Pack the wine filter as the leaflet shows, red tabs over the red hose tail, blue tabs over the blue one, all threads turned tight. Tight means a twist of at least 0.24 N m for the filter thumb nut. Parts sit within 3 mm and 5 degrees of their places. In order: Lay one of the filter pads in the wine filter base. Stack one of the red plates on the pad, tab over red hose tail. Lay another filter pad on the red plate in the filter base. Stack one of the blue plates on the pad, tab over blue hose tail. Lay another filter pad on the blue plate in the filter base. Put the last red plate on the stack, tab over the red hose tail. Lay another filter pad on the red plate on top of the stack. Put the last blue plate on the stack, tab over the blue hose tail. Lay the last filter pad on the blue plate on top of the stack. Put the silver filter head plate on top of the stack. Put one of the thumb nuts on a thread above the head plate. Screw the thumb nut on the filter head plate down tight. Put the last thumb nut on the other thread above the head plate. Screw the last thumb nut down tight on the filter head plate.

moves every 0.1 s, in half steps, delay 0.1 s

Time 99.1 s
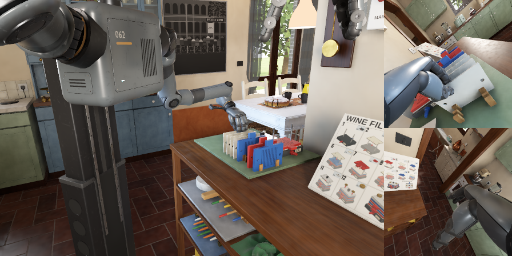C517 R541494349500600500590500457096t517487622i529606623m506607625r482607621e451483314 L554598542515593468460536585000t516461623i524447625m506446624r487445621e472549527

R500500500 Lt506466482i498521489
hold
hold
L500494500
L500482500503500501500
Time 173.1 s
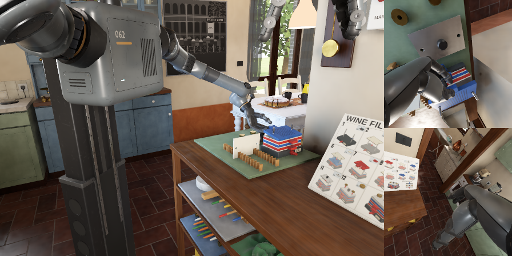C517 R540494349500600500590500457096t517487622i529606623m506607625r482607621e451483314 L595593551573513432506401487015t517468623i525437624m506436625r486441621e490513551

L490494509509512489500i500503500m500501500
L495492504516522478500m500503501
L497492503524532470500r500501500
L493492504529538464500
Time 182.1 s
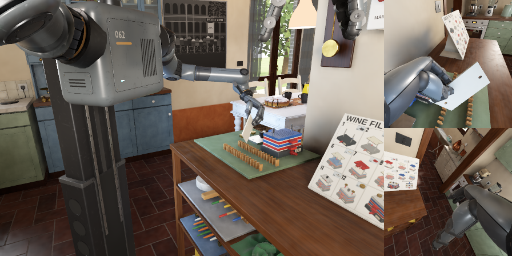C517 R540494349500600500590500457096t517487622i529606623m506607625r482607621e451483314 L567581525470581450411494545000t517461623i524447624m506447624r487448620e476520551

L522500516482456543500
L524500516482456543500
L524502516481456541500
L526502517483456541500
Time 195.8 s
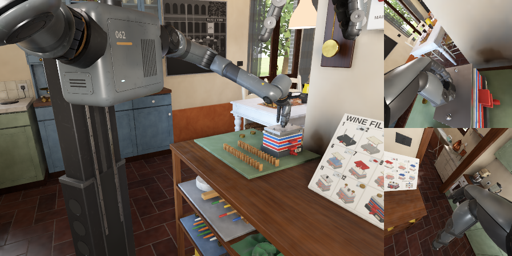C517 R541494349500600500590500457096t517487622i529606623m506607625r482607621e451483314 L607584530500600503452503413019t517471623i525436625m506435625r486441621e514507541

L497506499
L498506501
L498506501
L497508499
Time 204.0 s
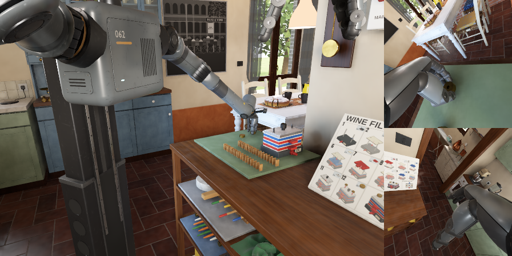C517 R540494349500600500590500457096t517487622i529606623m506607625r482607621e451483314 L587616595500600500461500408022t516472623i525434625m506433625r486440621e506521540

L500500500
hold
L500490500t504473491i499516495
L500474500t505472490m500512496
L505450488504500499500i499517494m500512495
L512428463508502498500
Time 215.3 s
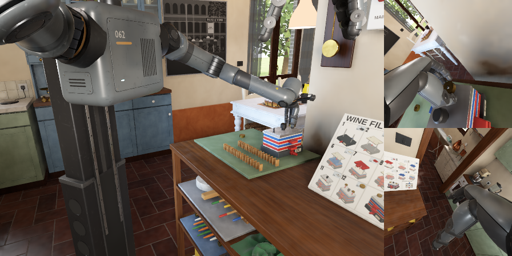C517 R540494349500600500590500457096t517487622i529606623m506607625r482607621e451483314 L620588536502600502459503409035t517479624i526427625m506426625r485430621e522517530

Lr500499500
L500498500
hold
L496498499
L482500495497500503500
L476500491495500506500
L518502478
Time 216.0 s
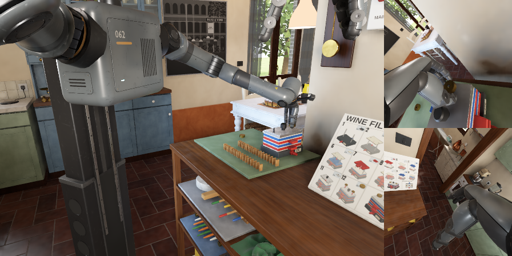C517 R541494349500600500590500457096t517487622i529606623m506607625r482607621e451483314 L619588536502600502459502409034t517478624i526427625m506428625r485429621e521516531

L565502467i499506499
L565500488i499506499
R504504492 L534500521500502500500i500502499m500504499
L469500547
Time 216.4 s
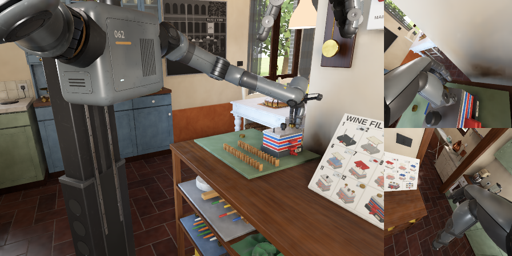C517 R540494349500600500590500457096t517487622i529606623m506607625r482607621e451483314 L626588533499600500459500409033t517478624i526429625m506428625r485427621e528519522

L417498549i500499500e430472593
L424496513e448474569
R494494508 L467498475t497496499
L536502449
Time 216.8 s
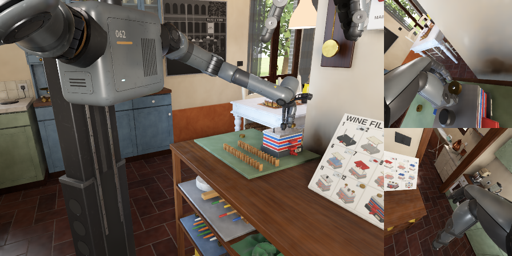C517 R540494349500600500590500457096t517487622i529606623m506607625r482607621e451483313 L616588540500600501459500409034t518480624i526429624m506429624r485428621e519515534

L585504449
R510508491 L578504480
R504504492 L534500521
L463498549r500502500
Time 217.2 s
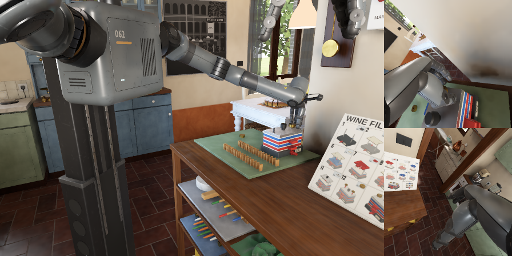C517 R541494349500600500590500457096t517487622i529606623m506607625r482607621e451483314 L627589533499600500459500409032t516477623i526429625m506428625r485427621e528519522

L413496550e432472592
L424496513
R498498507 L470498476
L538502448
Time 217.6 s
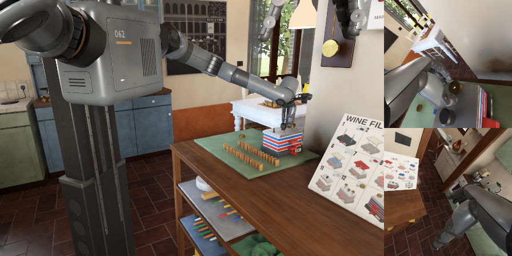C517 R540494349500600500590500457096t517487622i529606623m506607625r482607621e451483313 L616588540500600500459500409033t517479623i526429625m506429624r485429621e519515533

R510506491 L585506449
L576502481
L532498522
L463498549
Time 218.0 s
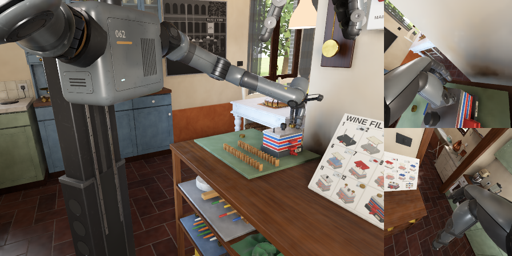C517 R541494349500600500590500457096t517487622i529606623m506607625r482607621e451483314 L627589533499600500459500409032t516477623i526429625m506428625r485427621e528519522

L413498550
L424496513e447474571
R497498505 L471498475
R506502500 L541502450
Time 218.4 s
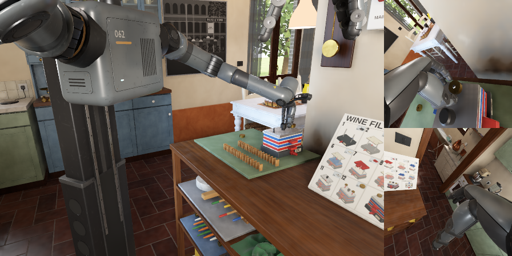C517 R540494349500600500590500457096t517487622i529606623m506607625r482607621e451483313 L616588540500600500459500409033t517479623i526429625m506429624r485429621e519515533

R508506493 L583504449
R508504491 L574502481
R502502493 L532500522
L463498549
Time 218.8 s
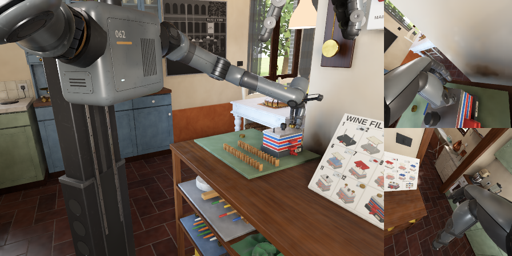C517 R541494349500600500590500457096t517487622i529606623m506607625r482607621e451483314 L627589533499600500459500409032t516477623i526429625m506428625r485427621e528519522

L415496549
L426496512e446474569
R498496507 L471498475
R506502500 L538502448
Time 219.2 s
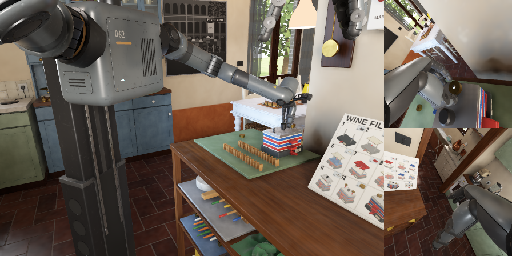C517 R540494349500600500590500457096t517487622i529606623m506607625r482607621e451483313 L616588540500600500459500409033t517479623i526429625m506429624r485429621e519515533

R508506491 L581504445
R508506491 L569502458
R502502493 L530500474
hold
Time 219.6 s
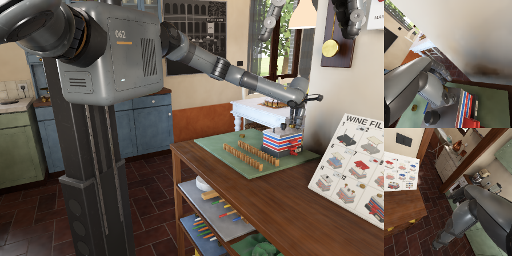C517 R541494349500600500590500457096t517487622i529606623m506607625r482607621e451483314 L626589532499600500459500409033t516478623i526429625m506428625r485424622e527519522

Lr501507499
Lr501509499
L498500501r501510498
R501502496 L504500520r501511498
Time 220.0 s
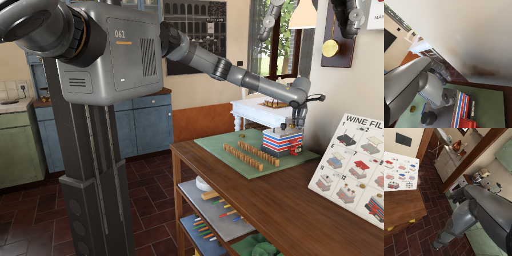C517 R540494349500600500590500457096t517487622i529606623m506607625r482607621e451483313 L627588531500600500458500409032t516478623i526429625m506429624r485422622e528519521

L500500542r501511497
R498500501 L458498555
L417498549r500498500e435470594
L428498510r500495502e448474569
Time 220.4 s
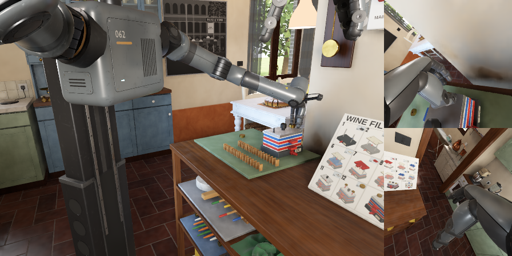C517 R541495348500600500590500457096t517487622i529606623m506607625r482607621e450483313 L625589537500600500458500409032t516478623i526429625m506429624r486434619e526518525

R497496505 L469500474
R501500502 L536502449r500497501
L581502452
R508506491 L576502481
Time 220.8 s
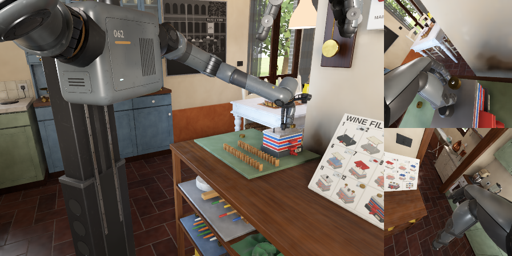C517 R540493350500600500590500457096t517487622i529606623m506607625r482607621e451483314 L618588536500600500459500409033t516478623i526426625m506429624r485429621e521517530

R503504491 L536500520
R495498497 L467498548
L415496549e433472594
R490492509 L423496514
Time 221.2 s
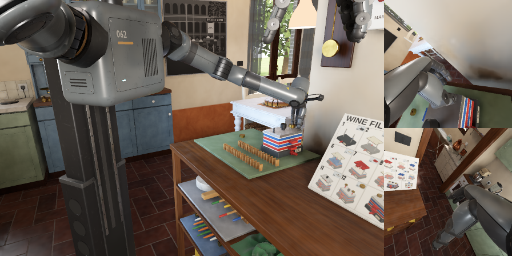C517 R541495347499600500590501457096t517487622i529606623m506607625r482607621e450483313 L626589537499600500459500409032t516477623i526429625m506429624r485428621e526518524

R496496508 L468498477
R506502500 L538502448t500498500
R510508491 L585506449
R510506491 L578502480
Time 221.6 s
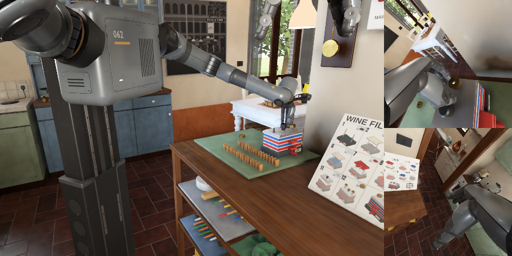C517 R539493350500600500590500457096t517487622i529606623m506607625r482607621e451483314 L617588536500600500459500409033t517477623i526426625m506429624r485428621e521517531

R502502493 L532500522
L463498549
R490494507 L412496553
L424496513e446474569
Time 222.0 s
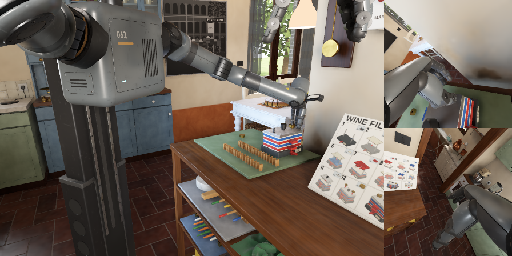C517 R541495347499600500590501457096t517487622i529606623m506607625r482607621e450483313 L625589537499600500459500409031t517477623i526429625m506429624r485428621e526518525

R498498507 L471498475
L540502448
R510506491 L585504449
L576502481
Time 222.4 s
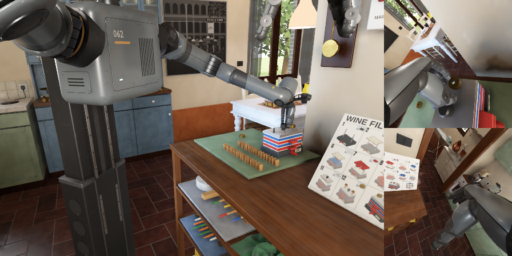C517 R540494350500600500590500457096t517487622i529606623m506607625r482607621e451483314 L618589536500600500459500409033t517477623i526426625m506429624r485428621e521517530

R500502494 L532498522
L463498549
R492494507 L414496552
L424496513e447476571
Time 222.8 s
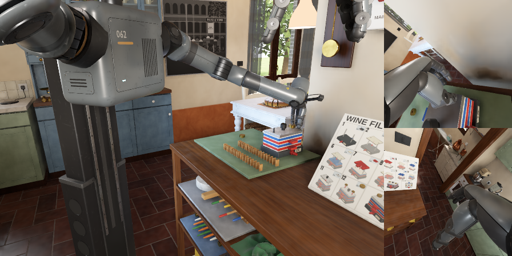C517 R541495348499600500590501457096t517487622i529606623m506607625r482607621e450483313 L625589537499600500459500409032t517477623i526429625m506429624r485428621e526518525

R498498507 L470498476e486488521
L540502448
L583506451
R508504491 L576502481
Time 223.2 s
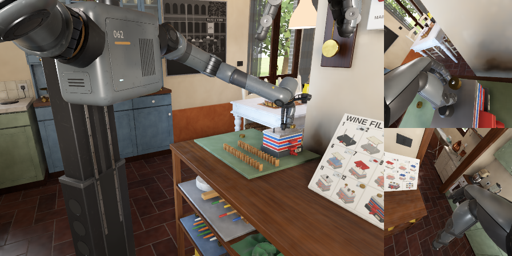C517 R540493350500600500590500457096t517487622i529606623m506607625r482607621e451483314 L618589536500600500459500409033t517477623i526426625m506429624r485428621e521517530

R502502493 L532498522
R493498498 L463496549
R490494507 L414496552
L426498512e447478567
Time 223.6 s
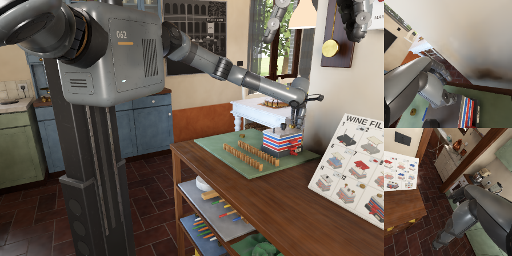C517 R541495347499600500590501457096t517487622i529606623m506607625r482607621e450483313 L625589537499600500459500409032t517477623i526429625m506429624r485428621e526518525

R497498505 L469500474e487490519
L538502448
L581504445
L569502458
